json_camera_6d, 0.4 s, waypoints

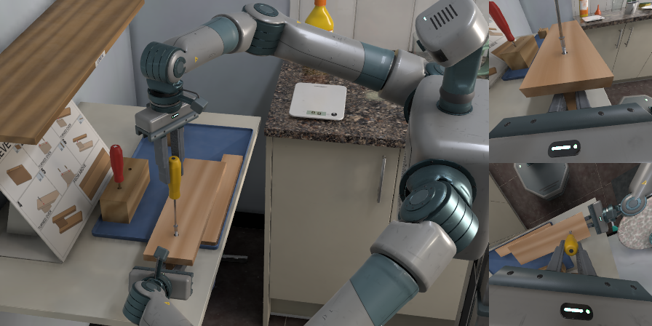R -154 21 1489, 0 82 57, -68 42 -60, 27. L -154 228 1627, 16 -17 97, 99 9 -14, 18. Base. Camera 1136, 0 -83 -56
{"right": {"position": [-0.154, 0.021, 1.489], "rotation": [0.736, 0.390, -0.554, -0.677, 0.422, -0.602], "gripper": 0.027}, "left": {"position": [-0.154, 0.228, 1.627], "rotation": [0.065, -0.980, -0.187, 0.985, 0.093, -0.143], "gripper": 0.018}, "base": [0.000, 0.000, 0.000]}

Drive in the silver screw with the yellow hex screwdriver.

{"right": {"position": [-0.155, 0.024, 1.491], "rotation": [-0.211, 0.560, -0.801, -0.978, -0.119, 0.174], "gripper": 0.017}, "left": {"position": [-0.154, 0.230, 1.628], "rotation": [0.065, -0.983, -0.173, 0.986, 0.090, -0.142], "gripper": 0.000}, "base": [0.000, 0.000, 0.000]}
